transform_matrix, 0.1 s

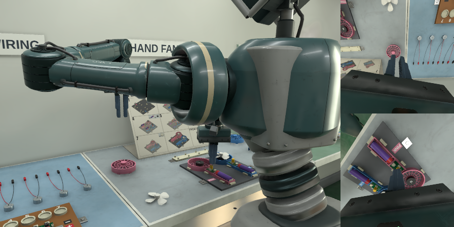R 313 20 57, 0 0 -100, 26 97 0, 0. L 380 328 233, 1 0 -100, 0 100 0, 12. Base. Camera -486 440 417, 93 -30 -21, -31 -95 1
right matrix: -0.967 0.256 0.001 0.313 0.256 0.967 0.004 0.020 0.000 0.004 -1.000 0.057; gripper: 0.000
left matrix: -1.000 0.002 0.007 0.380 0.002 1.000 0.000 0.328 -0.007 0.000 -1.000 0.233; gripper: 0.012
base: 0.000 0.000 0.000

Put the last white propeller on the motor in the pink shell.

right matrix: -0.967 0.256 0.001 0.313 0.256 0.967 0.004 0.020 0.001 0.004 -1.000 0.065
left matrix: -1.000 0.002 0.007 0.380 0.002 1.000 0.000 0.328 -0.007 0.000 -1.000 0.232
